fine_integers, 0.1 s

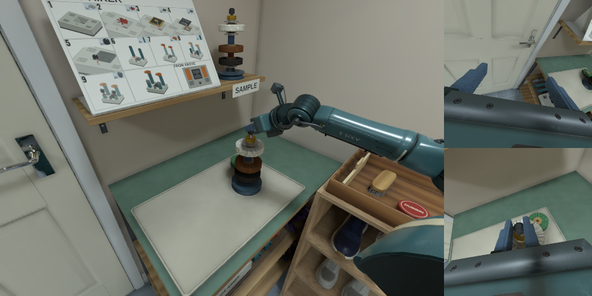R 589 -391 264, 83 9 -55, 11 -99 0, 20. L 354 430 428, 86 -16 -48, -16 -99 5, 110. Base. Head -27 32. Camera 109 -40 552, 76 -38 -53, -45 -89 0
58864,-39063,26416,-27117,-1461,-14637,1960,35446,42978,42790,25906,-1615,15348,11000,0,0,0,-4643,5634

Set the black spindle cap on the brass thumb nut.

58865,-39062,26117,-27125,-1459,-14630,0,35456,42960,42803,25905,-1613,15348,11000,9,3,4,-4640,5634
